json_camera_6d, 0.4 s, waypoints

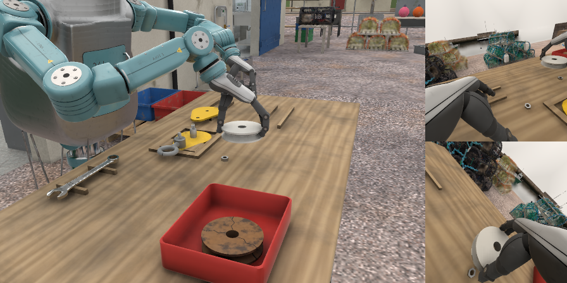R 60 -31 883, -3 92 38, 98 11 -18, 90, tips 13 5 127, 23 111 119, 3 108 121. L 88 -157 1199, -20 97 -15, -92 -13 37, 65, tips 15 8 124, 15 -101 125, 6 -44 74. Base. Camera 1243, -2 -93 -37
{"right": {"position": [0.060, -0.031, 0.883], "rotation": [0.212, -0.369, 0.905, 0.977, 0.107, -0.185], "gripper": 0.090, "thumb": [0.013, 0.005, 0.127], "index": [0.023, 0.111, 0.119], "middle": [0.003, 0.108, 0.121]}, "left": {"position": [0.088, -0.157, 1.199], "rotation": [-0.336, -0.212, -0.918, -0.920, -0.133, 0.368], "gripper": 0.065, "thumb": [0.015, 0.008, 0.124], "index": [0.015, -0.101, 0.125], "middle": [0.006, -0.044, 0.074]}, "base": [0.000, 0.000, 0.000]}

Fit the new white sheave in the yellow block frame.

{"right": {"position": [0.059, -0.034, 0.884], "rotation": [0.211, -0.367, 0.906, 0.977, 0.103, -0.186], "gripper": 0.075, "thumb": [0.014, 0.022, 0.127], "index": [0.022, 0.102, 0.122], "middle": [0.004, 0.102, 0.122]}, "left": {"position": [0.087, -0.158, 1.200], "rotation": [-0.337, -0.213, -0.917, -0.920, -0.130, 0.369], "gripper": 0.065, "thumb": [0.015, 0.008, 0.124], "index": [0.015, -0.101, 0.125], "middle": [0.006, -0.044, 0.074]}, "base": [-0.085, 0.032, -0.006]}
